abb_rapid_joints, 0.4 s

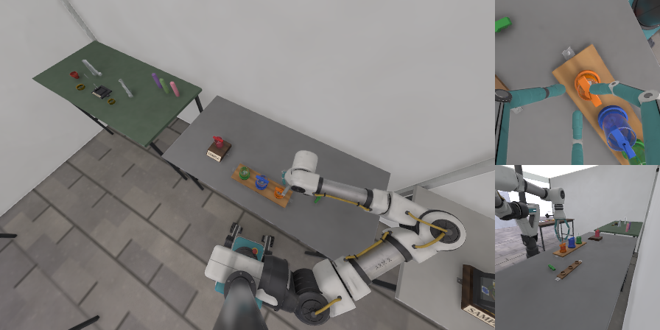R joints 124 43 -102 135 109 -81 -16, 439 -93 124, 0 0 -100, -24 97 0, 40, tips 0 -26 199, 23 13 199, -23 13 199. Torso joints 260. Base. Camera 137 15 942, 40 14 -91, 33 -95 0
MoveAbsJ [123.9,42.9,-102.0,135.0,108.6,-81.4,-15.5], vmax, fine, tool0;
g_MoveTo 39.8;
Set_thumb [0.0,-26.3,199.2];
Set_index [22.6,13.2,199.3];
Set_middle [-23.0,13.0,199.0];
Set_torso [260.3];
Set_base [0.0,0.0,0.0];

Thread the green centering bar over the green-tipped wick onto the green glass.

MoveAbsJ [125.6,56.6,-106.4,134.2,106.3,-85.3,-12.0], vmax, fine, tool0;
g_MoveTo 40.7;
Set_thumb [0.0,-26.1,199.1];
Set_index [23.1,13.3,199.2];
Set_middle [-23.7,13.1,199.0];
